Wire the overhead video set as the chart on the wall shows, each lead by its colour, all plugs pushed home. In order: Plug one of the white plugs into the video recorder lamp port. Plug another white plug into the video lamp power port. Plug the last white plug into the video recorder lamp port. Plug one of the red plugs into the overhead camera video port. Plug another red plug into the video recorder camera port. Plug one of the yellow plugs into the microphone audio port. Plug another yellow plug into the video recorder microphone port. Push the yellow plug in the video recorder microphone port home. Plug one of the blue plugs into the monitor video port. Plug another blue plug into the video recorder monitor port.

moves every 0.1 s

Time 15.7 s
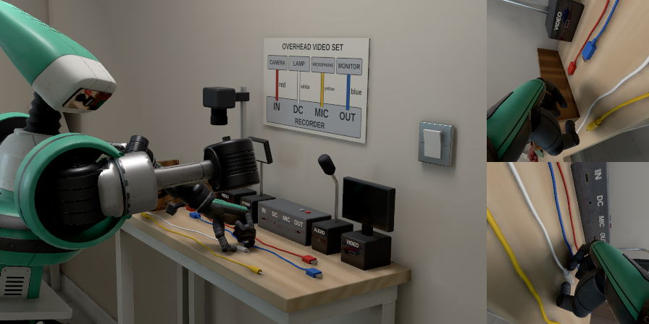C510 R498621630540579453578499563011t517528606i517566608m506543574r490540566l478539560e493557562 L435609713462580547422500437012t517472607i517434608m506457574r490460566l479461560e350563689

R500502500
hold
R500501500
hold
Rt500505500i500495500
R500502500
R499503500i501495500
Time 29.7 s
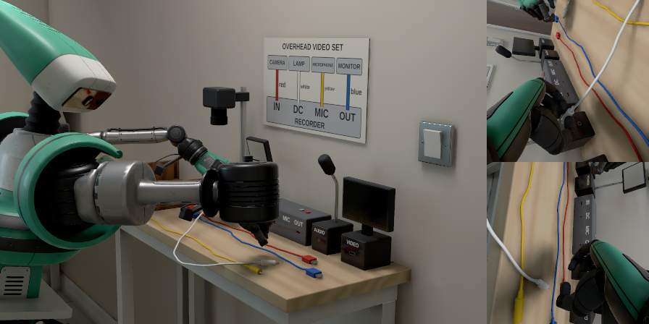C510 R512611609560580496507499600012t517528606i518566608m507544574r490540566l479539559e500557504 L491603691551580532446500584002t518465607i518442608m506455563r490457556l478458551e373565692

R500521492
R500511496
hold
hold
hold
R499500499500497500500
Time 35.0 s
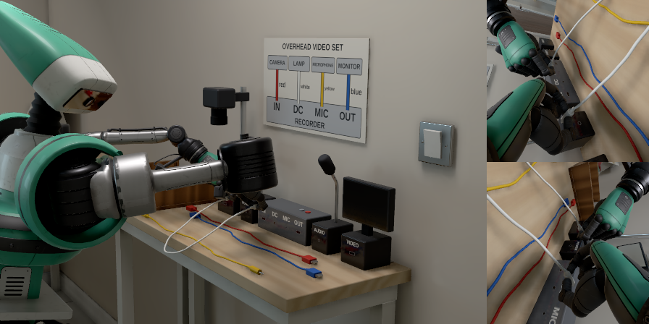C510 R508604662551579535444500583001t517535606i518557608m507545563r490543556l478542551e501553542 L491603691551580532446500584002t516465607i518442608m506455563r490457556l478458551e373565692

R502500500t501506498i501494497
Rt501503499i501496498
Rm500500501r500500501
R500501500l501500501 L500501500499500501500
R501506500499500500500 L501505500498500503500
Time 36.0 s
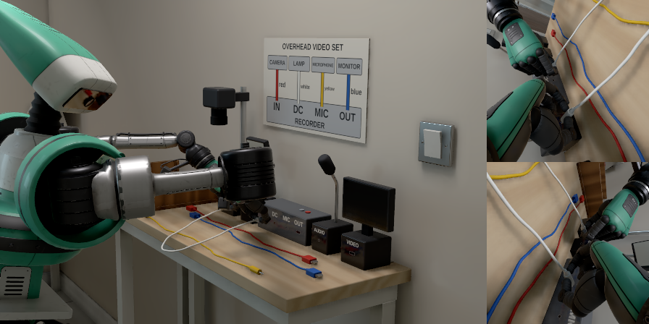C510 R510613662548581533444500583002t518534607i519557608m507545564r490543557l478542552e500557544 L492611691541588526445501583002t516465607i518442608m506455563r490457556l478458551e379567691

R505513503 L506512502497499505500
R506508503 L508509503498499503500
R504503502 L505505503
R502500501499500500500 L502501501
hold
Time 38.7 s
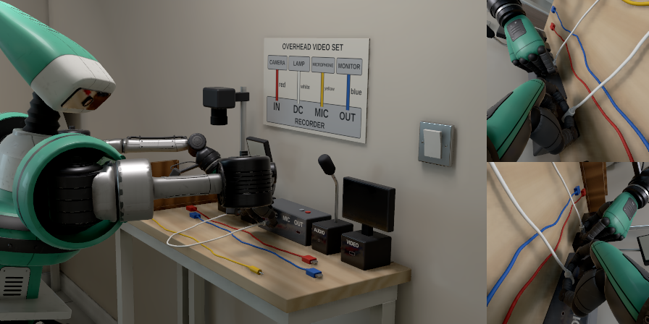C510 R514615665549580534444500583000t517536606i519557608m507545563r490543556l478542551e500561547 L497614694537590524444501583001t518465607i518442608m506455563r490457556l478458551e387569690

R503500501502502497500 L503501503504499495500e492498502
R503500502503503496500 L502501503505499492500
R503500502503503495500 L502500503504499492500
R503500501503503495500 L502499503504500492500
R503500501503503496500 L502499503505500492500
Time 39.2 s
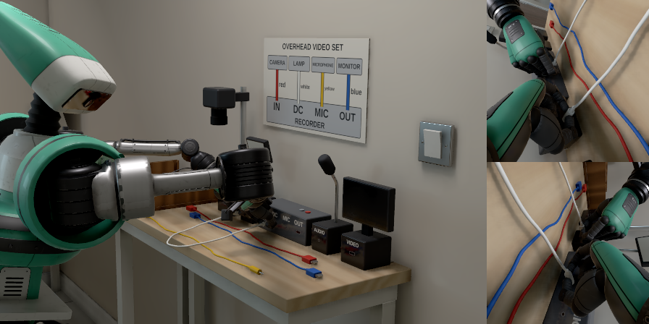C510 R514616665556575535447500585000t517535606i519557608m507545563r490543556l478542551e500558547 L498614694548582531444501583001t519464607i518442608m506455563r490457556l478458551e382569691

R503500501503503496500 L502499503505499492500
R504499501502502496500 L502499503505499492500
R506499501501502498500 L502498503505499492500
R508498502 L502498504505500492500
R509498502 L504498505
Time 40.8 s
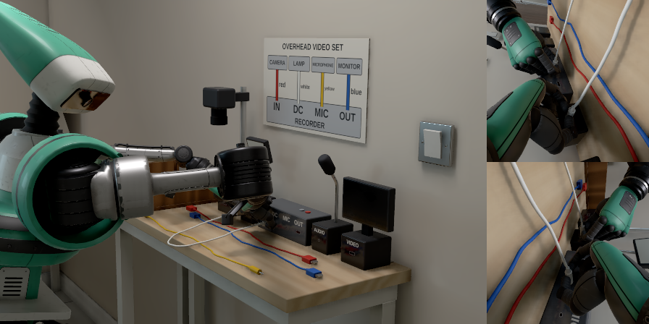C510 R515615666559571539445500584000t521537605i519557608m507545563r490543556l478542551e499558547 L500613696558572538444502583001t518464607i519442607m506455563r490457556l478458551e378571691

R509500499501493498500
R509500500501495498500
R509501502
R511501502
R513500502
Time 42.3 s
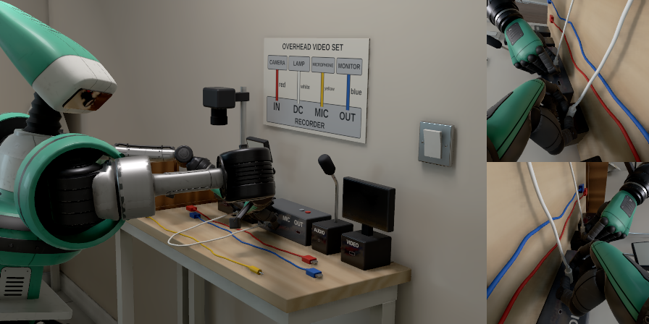C510 R517616667558569543440500580002t522536605i518560609m507545563r490543556l478542551e500558546 L500613696558572538443502582002t518465607i519442607m506455563r490457556l478458551e378571691

R501499500t500498500i500502499 L500500500t501503500i500497500
R495493497t500494501i500506499m500499502r500499502l500499501e500492497 L495494496t500506500i499494500m500501502r500501501l500501501
R488487493t497493502i499506499m500499505r500497503 L489487493t500505501m500501505r500501502l500500503
R483480489500501500500t496496501i499504500m500498507r500498506l501498505 L484481491t500503500i499496501m500502507r500502506l500501503
R481479486499502501500i499500500m500499507r500499504l501499503 L481480490500498501500m500501507r500501504l501502506
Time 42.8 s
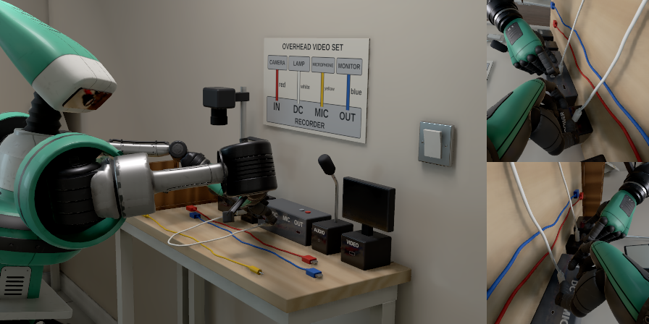C510 R512610664558569543441499581010t519529606i518566608m507543569r490540560l478540554e500555543 L495608694558572538443502582010t518471607i518435607m506457569r490459560l478459554e374569691

R485480483498507504500t498500500m499500506r500500503l501499506 L479482493498494503500t500500499m500500506r500501507
R490484481497511507500r500500502 L479485498496490505500i499500500r500501505l500500503
R495486480496514508500m500501502r500500502l500499504 L479489502494487506500r500501503l500500502
R497487480496515508500m500500501r500500502l500500502 L481490504494486506500m500500501r500500502e487489500
R497489480496515508500m500500501r500500502 L481492504494486507500r500500501
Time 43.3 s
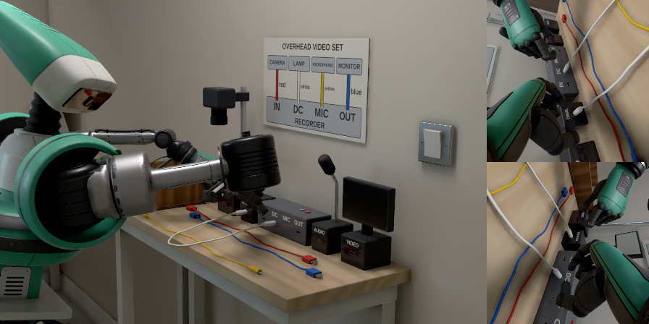C510 R508603653557578527459498591010t518529606i517565608m506543574r490540564l478539559e501551536 L485602693544579542428503570010t518471606i517435608m506457574r490460566l478461559e365564691

R498490481496515508500r500500502 L482492505494486507500l501500501
R498489483496513507500r500500502e499489493 L483493504495487506500
R498491484497512506500e498488496 L485494504496489505500
R499493488497509505500e499493496 L489495503497492504500
R499495492498507504500e499495498 L492495502497494503500
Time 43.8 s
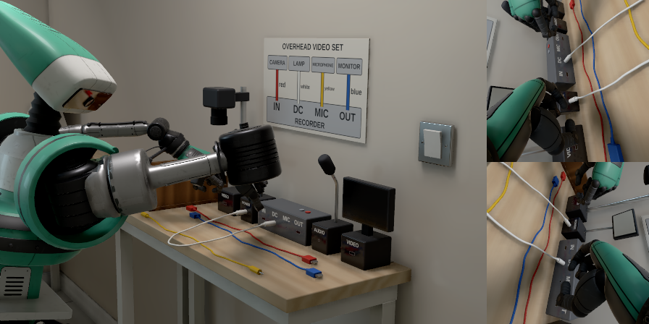C510 R508599645552585511479500598010t518529606i517565608m506543574r490540566l478539560e501547533 L477599695528586542416501555010t518471606i517435608m506457574r490460566l479461560e361561691

R500499496
hold
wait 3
Lt500501501i500499502
Lt500507509i498491511
Lt501522517i497476517
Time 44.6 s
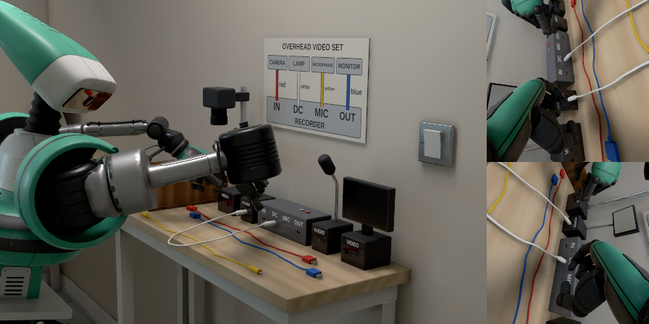C510 R508599644552585510481500598010t518529606i517565608m506543574r490540566l478539560e501546533 L476599695527587542415500553017t518475612i516429616m506457574r490460566l479461560e361561691

Lt500531516i498467513
Lt499530508i500474505
Lt498520501i501485499
Lt497510499i501494499
Lt498505499i500497499
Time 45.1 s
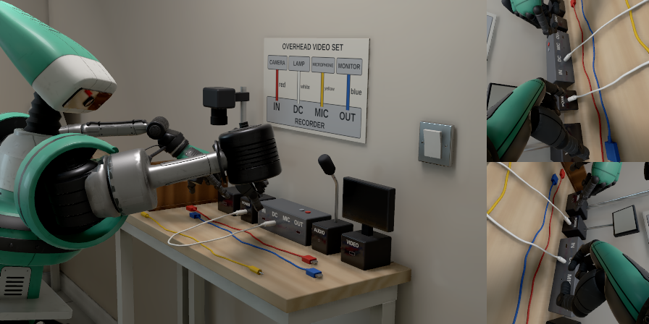C510 R508599644552585510481500598010t518529606i517565608m506543574r490540566l478539560e501546533 L476599695527587542415500553070t516511623i515396624m506457574r490460566l479461560e361561691

hold
Ri500500501
Rt500496505i499505507
Rt500485515i497518516
Rt499472517i497532515
Rt498466511i499530508
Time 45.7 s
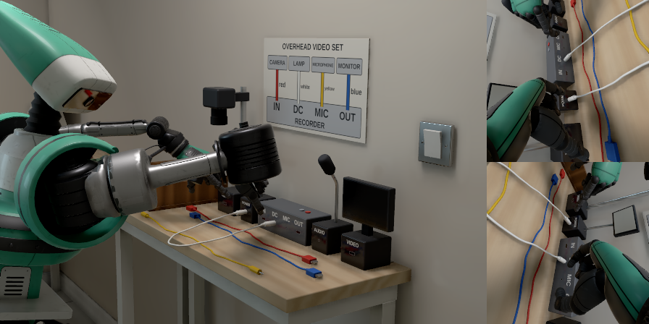C510 R508599644552585510481500598035t518514621i514585624m506543574r490540566l478539560e501546533 L476599695527587542415500553072t515512623i515394624m506457574r490460566l479461560e361561691

Rt499475503
Rt498487499i501509499
Rt499495499
hold
R500499499500501500500t499504501i500497501 L499500500500499500500t500492501i500503501
R502500497499503499500t500510501i500491501 L499500502501497500500t500487502i500508502
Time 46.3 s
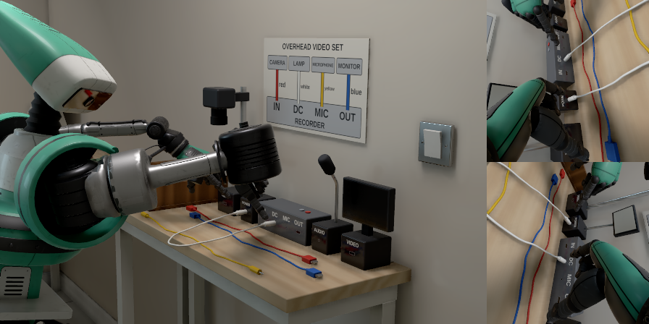C510 R508599644552585510481500598069t515489623i515604624m506543574r490540566l478539560e501546533 L476599695527587542415500553070t515510623i515395624m506457574r490460566l479461560e361561691

R504500495499507498500t500515501i500488501 L498500504502494500500t500485501i500511502
R506501493499511497500t500512500i500488500 L497500507503490500500t500488500i500512501
R507501491499514497500t500510500i500489500 L496501509504487500500t500490500i500511500
R509502489498516496500t500512500i500488500 L496502511505485501500t499489500i500510500
R510502488498518496500t500513500i500488500 L496502512505484501500t500486500i500510500
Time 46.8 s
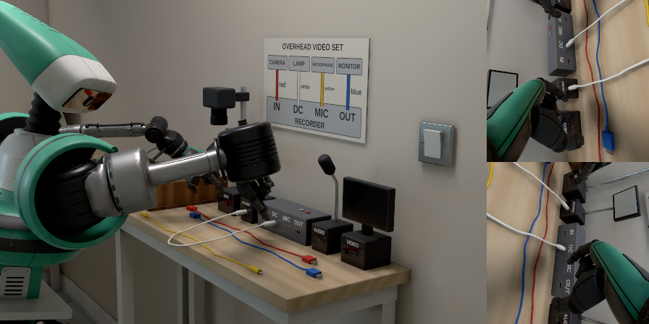C510 R511600640556583498501502600040t515508625i515584626m506543574r490540566l478539560e501545534 L474600700518584551407497537041t515490625i515413626m506457574r490460566l479461560e361561691

R510502488498518496500t500511500i500489500 L496502512505484500500t500489500i500510500
R510502489498518496500t500509500i500495500 L496502512505484500500t500491500i500510500
R511502489497518496500t500502500i500495500e496493513 L496502512506484500500t500499500i500510500
R511503488497518496500t500502500i500496500 L496502512506483500500t500498500
R511502488497518495500i500498500 L496502512506483500500t500495499i500507499
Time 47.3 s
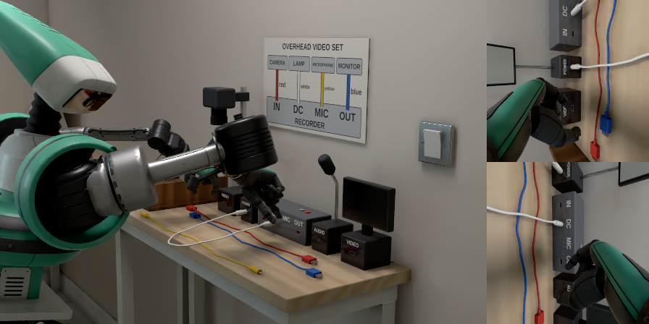C510 R517600633558578477532504595023t515520625i515573626m506543574r490540566l478539560e499543539 L471601706501579561401495509022t515479625i515428626m506457574r490460566l479461560e364561691

R511503488498517495500t501513497i501487497m500500499r500500498l501500499 L496501512505484500500t501483496i502516496m500500497r500500497l500500498
R511502489498517496500t500503500i500499500m500500501r499500500l501500500 L496501512505484500500t500499500i500500499m500500501r500501500l500501500e511497501
R511503489498518496500t500509498i501491498m500500499r500500499l500500499 L496502513505484500500i499495501m500500501r500500501l500500501
R511502488497518496500t499495501i499505501m500500501r500500501l500500501 L496502513506483500500l500500501
R511503488497518496500 L496503513506483500500
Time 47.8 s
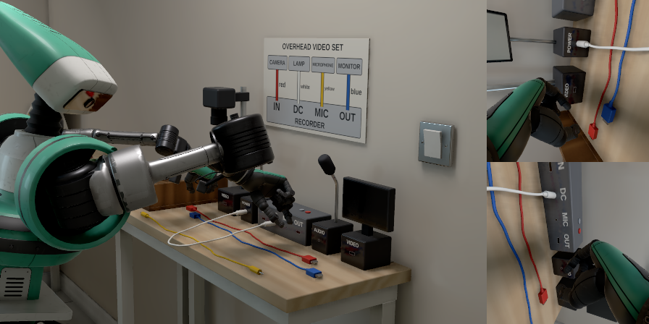C510 R523601627553573457560504580011t515528623i516565624m506543573r490540565l479539559e498544546 L468602713483574565402495480018t515476624i515430625m506457574r490460566l479461560e370561692

R511502488498518496500 L497502513505484500500
R512502488498518495500 L496502513505484500500t500501500
R512502488498517495500e495502515 L496502513505484501500
R512506488497516496500e495503514 L496505514505485501500
R513516486498512497500 L495514516504488500500
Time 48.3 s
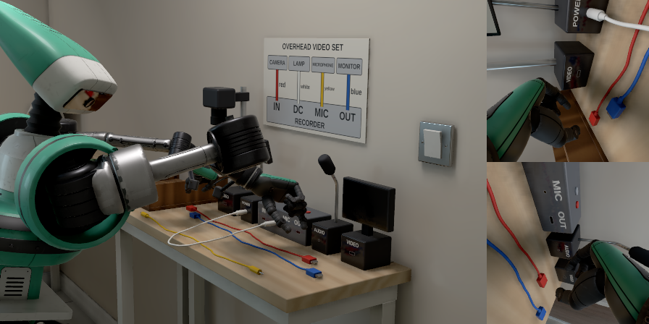C510 R528603620543567440581500559019t515523624i515570625m506543574r490540566l479539560e496545552 L466603720464568564412498453019t515477625i515429626m506457574r490460567l478461560e378562691

R513525485499508498500 L493522517503493500500
R510526487 L494522514501497500500
R506518492 L496516509
R503510496500500500500 L498509504
hold
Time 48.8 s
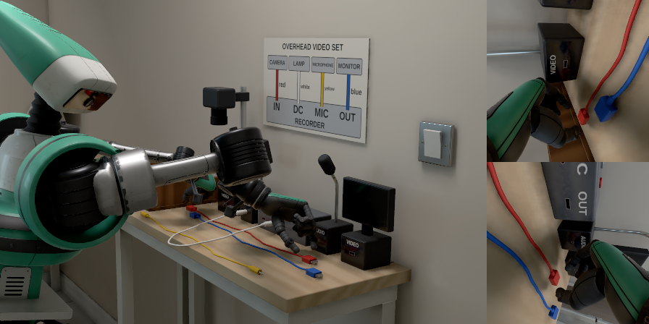C510 R533613615540566436585499553019t515523624i515570625m506543574r490540566l479539560e497551552 L463612726460567563415499447019t515477625i515429626m506457574r490460567l478461560e379565691

hold
R500500500 L499501500
R501506499499499499500 L498507500501499500500
R503512498 L497514501501499499500
R502514498499499499500 L498515501501499499500
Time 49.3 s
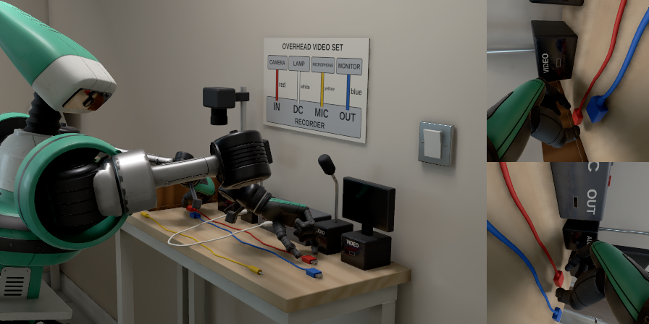C510 R534616614541565436585499553019t515523624i515570625m506543574r490540566l479539560e497552552 L462616726460566563416500446019t515477625i515429626m506457574r490460567l478461560e378566691

R501510499 L499512501
R500505500
L500502499
hold
hold
Rt501506500i500495500 Lt501495500i500506500
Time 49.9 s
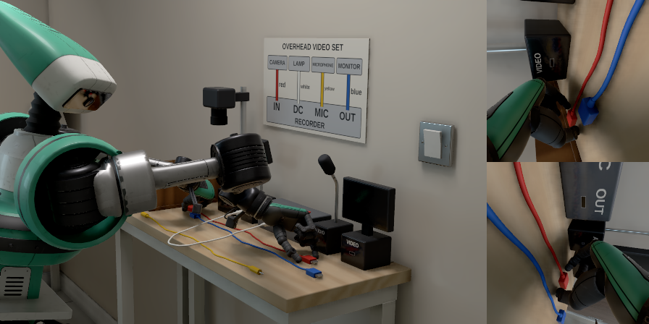C510 R534618614541565436584499554019t514523624i515570625m506543574r490540566l479539560e497554552 L462618726460566563416500446019t514477624i515429626m506457574r490460567l478461560e379567691

Ri500491500 L499500500
Ri500495500 Lt502494500i501507500
Rt501505500i500495500 Lt501495500i501507500
L500500500t501495500
R500500500t500504500i500497500 Lt501500500i501504499
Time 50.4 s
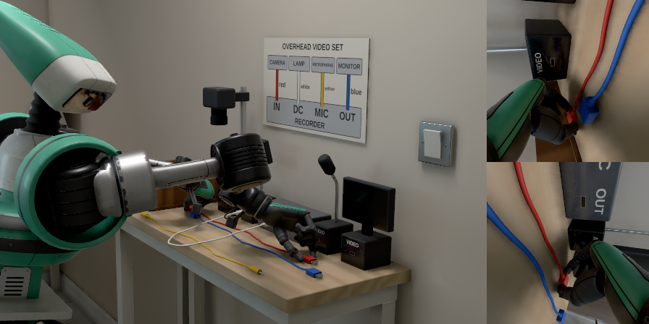C510 R534618614541565436584499554010t514529625i515564626m506543574r490540566l479539560e497554552 L462618726460566563416500446009t514470625i515436626m506457574r490460567l478461560e379567691

Rt501503499i501496499l500500499 Lt501495499i501508498m500500499r500500499
R500499500t501507498i501491497m500500498r500501498l500500498 L500500500t502491497i502512496m500500497r500500497l501500497
R500495500t501507498m500500497r500500497l501500497 L500496500t502488496i502513496
R500491500t501504499i501495499m500500497r500500497 L500491500m500500497r500500497
R500488500m500500497r500500497l501500497e499491498 L500488500t501490497i502510497m500500497r500500497l501500497
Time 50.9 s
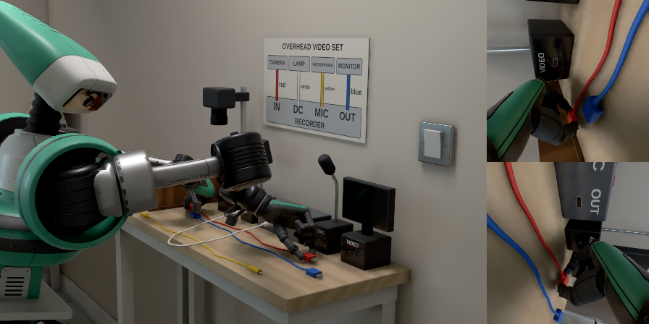C510 R534616614541565436584499554008t515530624i516562625m506543572r490540563l479539557e497553552 L462616726460566563416500446007t515470624i516439625m507456571r490460563l479461557e378567691

R499489500m500500497r500500497 L500489500t500494499i501506499m500500497r500500497
Rm500500497 L500493500t500495499i500505499m500500497r500500497
R500498500m500500497r500501498l500501499 Lm500500497r500499498l500499499
hold
hold
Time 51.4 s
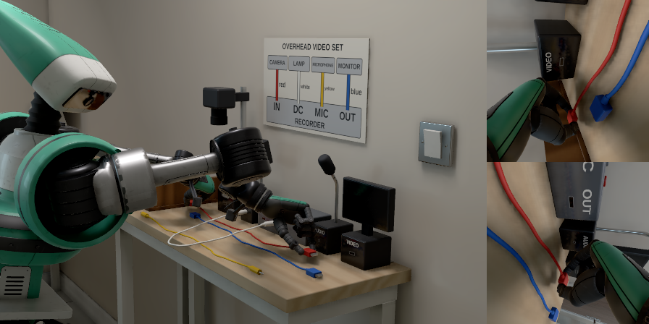C510 R534613615541565436584499554008t515530624i516562626m506544567r490541560l479540554e497551552 L462614726460566563416500446008t515470624i515438626m507456567r490459560l479460554e378566691

hold
hold
hold
R500500499
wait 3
R493493496t501509498i501492498l500500499 L494493495t501493499i501508498r500499499
R487486493t501512496i501489496m500501498r499501498l500501498 L489485491t501492498m500499499l500499499
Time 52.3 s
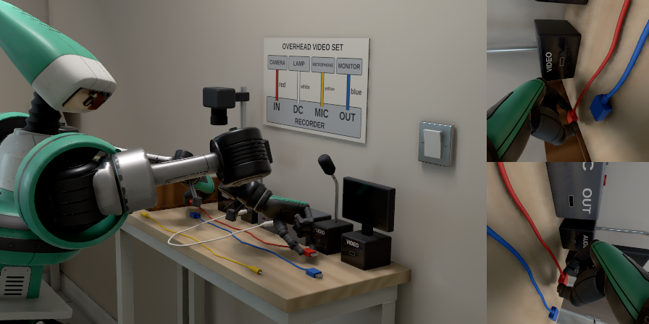C510 R533613614541565436584499554008t515530624i516562625m506544567r490541560l479540554e497550551 L462613726460566563416500446008t515470624i515438626m507456566r490459560l479460554e377566691

R483471493m500500497 L487471489r499499498
R481461494t501512497i502488496m500500497r500501498l500501498e499478490 L487461487i501507498m500499499e488486501
R476458490499500502500t501515496i502486495m500501498r500501498e498476489 L480459483499500502500
R467465485497500504500t502521493i504479492e496472488 L471466478498500504500i501508497m500500499r500499499l500500499
R460476478496500506500t502525491i504476490m500501499l500500499 L462477474496499506500t501491498i502510497
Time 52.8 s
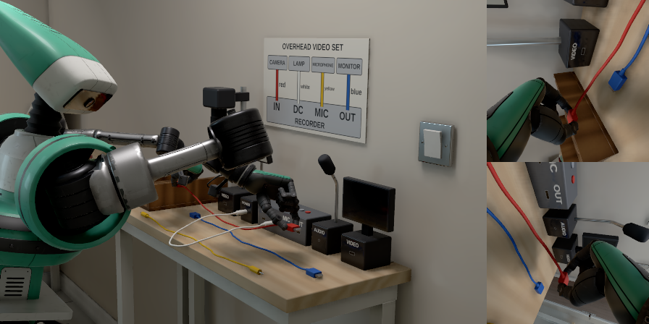C510 R522597609540565436584501554007t515531624i516561625m506545564r490542557l478542552e497540545 L453597718459566563415498447008t515470624i515438626m507455565r490458558l478459553e369560692

R454484474496500507500t503527490i505474489r500501499e487460489 L456486472496499507500t501489497i502511496m500500498r500499499l500500499
R452493471495500508500t504529489i502472487e481455492 L452494471495499509500t501484495i503516495
R453492473495499508500t507529488i500470486e480459493 L454493472495501508500t501480493i503520492r500500499
R454494481496495509500t507527489i505474488e483469493 L460493474494505507500t502478493i503521492
R459496491498490509500t505523492i504477491e487478494 L470495477493509506500t502479493l500499499
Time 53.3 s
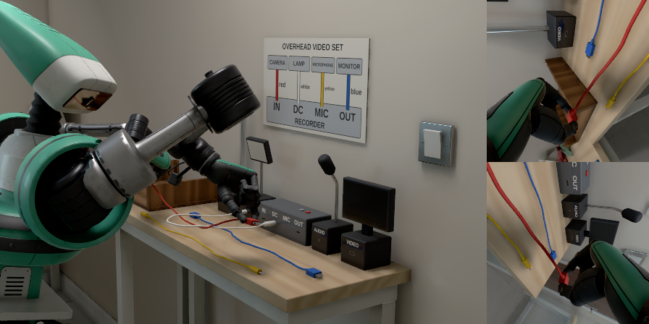C510 R499591596535565432581515556007t514531624i516561625m507545563r490543556l478542551e489522540 L431592704453566559415484450007t514469624i515439625m507455563r490457557l478459552e353559689

R472499507500486507500t504519494i502481493e493489498 L487499486494513503500r500499499
R488501521503484505500t503516495i502484494 L504502496494516500500t502481494i503520493
R498503529504483504500t502513496i502487496 L515503503495518497500t502485496i503516495m500500499
R502503531505482503500t501510497i501490497e508510498 L519504506495518497500t502484495
R503503530505482503500t501511497i502489497 L519504506495518496500t502485496i503515495
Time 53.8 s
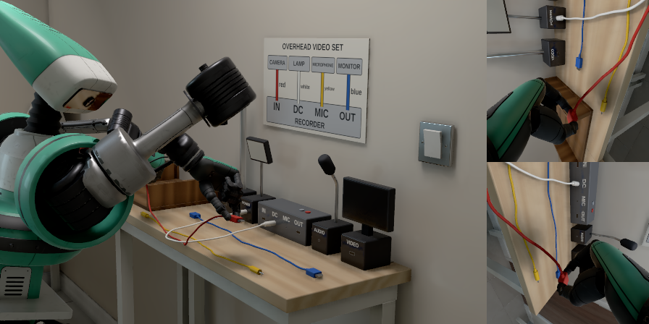C510 R493592606546570446561519577008t516531624i515562626m507545563r490543556l478542551e489521540 L433593701470572563405481477008t515469624i516439626m507455563r490457556l478458551e343560686

R503503530506482503500i502488496 L518504505495518496500t501488497i501513496
R503503530506482503500t501514496i502486495 L518504505495518496500t501490497i501511496
R503503531506481502500 L518504506495518496500t501491498i501509497
R504503531506481502500t501515495i502486495 L519504506495519496500t501493498i501507498
R504503531507481503500t502517495i503484495 L518503507496519496500t501490497i501509497m500500501
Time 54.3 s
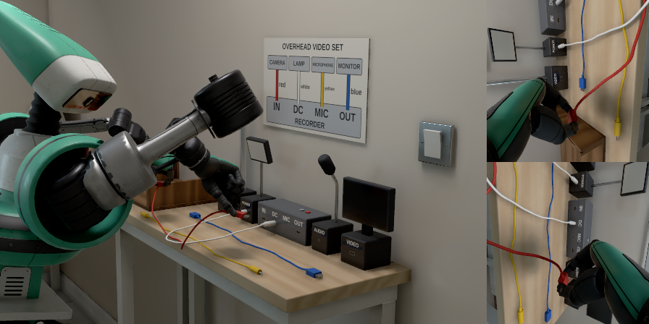C510 R494594622556576468533514593008t515530624i515561625m507545563r490543556l478542551e492526539 L443595704495578562401486509008t514470624i515439626m507455562r490457556l478458551e339561684

R504503530507482503500t502518494i503483494e506510497 L518504506496518495500t502488497i502511497
R505503530506482502500t502519494i503481493e506510498 L518504506495518495500t502487496i502512496
R505503530506481502500i503482493e506512499 L518504506495518496500t502484495i503516495
R505504531506481502500t501517495e506512499 L519504507495518496500
R505505530506482502500i503483494 L519505507497518496500
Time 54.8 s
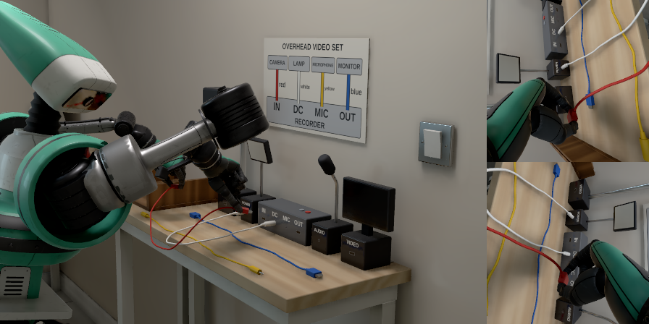C510 R496596638558581494501506600007t515531624i516561625m507545563r490543556l478542551e495531539 L453597707519582554408495540007t515469624i516438626m507455563r490457556l478458551e340561685

R504504530506482500500 L518504506498518495500m500500499
R504504528505482498500 L517505506500517495500t501486496i501515495
R503505527505483496500 L516505505502516494500t501487496i501514495
R503505525504484494500 L515505505504516494500t501490497i501511496
R503505524504485493500t502516495i502485495 L514505505505515494500t502489497i502512496
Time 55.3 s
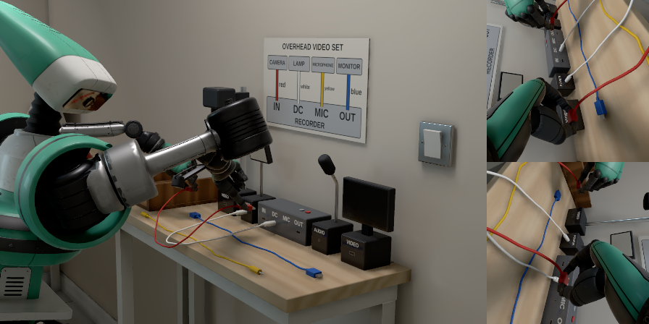C510 R498599653560578517472500596007t515531624i516561625m507545563r490543556l478542551e497537542 L463599710541579546424502565008t515469624i515439626m507455562r490457556l478458551e345562687

R503506524504485492500 L515504504506514493500t502487496i502513496
R503506523504485492500 L514505504506514493500t502485496i502514496
R503505522504486492500t502515496 L513505504506514494500t501489497i502510497
R503504520503487493500e497503511 L512505504506513494500t500492498i501508498
R502504516503490494500e497501509 L510503503505510495500t500493499i501508498m500500501
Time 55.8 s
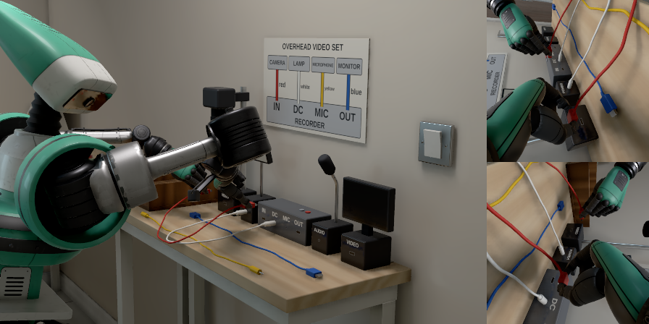C510 R499601666563569537449500586008t515531624i515561625m507545563r490543556l478542551e496541548 L470602712559569541442502581008t515469624i516438626m507455562r490457556l478458551e351563689

R501502511502493496500i502486495e498501506 L507502502503507496500i501507498r500501501l501501501
R500502505501496498500t501511497i502489497 L503502501t501493498m500500502
Rt500507498i501493498 L502499500t501495498i501506498r500501502l501501502
Rt501505499i501495499m500500501r500499501l501500501 Lt501496499i501505499m499500503r500501502
Rt500505499m500499502 Lt500495499m499501503r500501502l501501502
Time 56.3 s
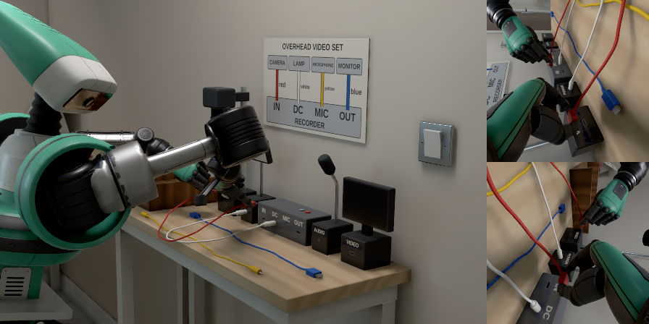C510 R499602669562566542443501582008t515530624i516562626m507545563r490543556l478542551e496541550 L473602712564566539447502585009t515470624i516438626m507455565r490458558l478459553e352564689

Rr500499502l501499502 Lt501491498i501509498r500500501
R500500500m500499502 Lm500500499r500499499l500500499
Rm500500502r500500502
R500500501t500505499m500500502l500500501 Lt501493498i501507498l500499499
Ri500495499m500500502l500500501 Lt500494499i501506498
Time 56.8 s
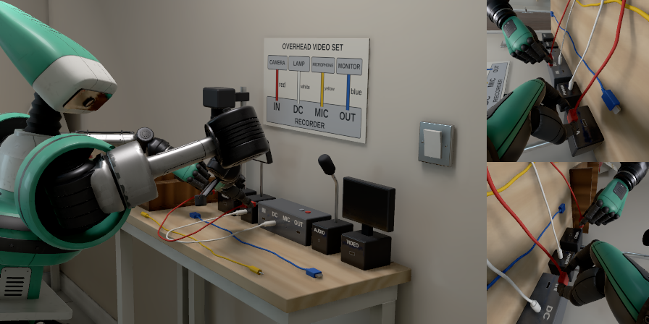C510 R499602669562566542443501582008t515530625i516562626m507544566r490542559l479541553e496541550 L473602712564566539447502585008t515470624i515438626m506456565r490458558l478459552e352564689

R500500500r500499501l500500501 Lt500495499m500500501r500501501l501500501
Rt501505499 Li500505499m500500502r500501502l500501502
Rt501504499 Lt500494499
Lm500500502
hold
